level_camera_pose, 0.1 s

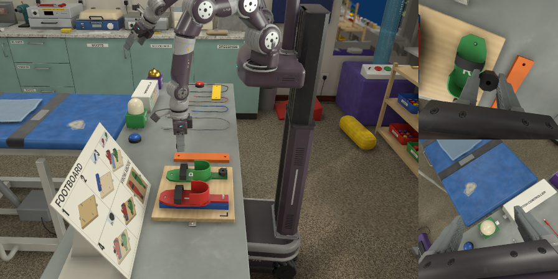R -340 378 1567, -56 78 28, 44 0 90, 91. L -105 645 1107, 0 100 1, -13 -1 99, 32. Base. Camera 1571, 0 49 87, 100 0 0
R415594642444578528544500590091 L474661527500600501487499599032 B500500500

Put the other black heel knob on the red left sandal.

L485660513501600501472499596022
